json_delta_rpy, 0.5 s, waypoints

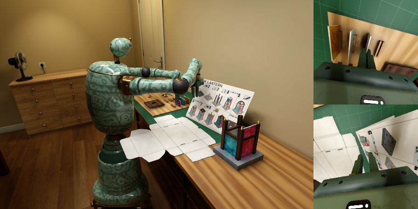R 527 -314 177, 1 -1 -100, 100 -4 1, 18. L 548 -57 57, 0 0 -100, -100 5 0, 2. Base. Camera -279 -1336 660, 41 83 -39, 88 -47 -6

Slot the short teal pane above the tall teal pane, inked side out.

{"right": {"position": {"x": 14.6, "y": 55.3, "z": 4.6}}, "left": {"position": {"x": -0.7, "y": 30.6, "z": 53.5}, "rotation": {"roll": -0.4, "pitch": 0.1, "yaw": -7.9}, "grip": 0.00}, "base": {"forward": 0.2, "left": 0.0, "turn_left": 0.0}}
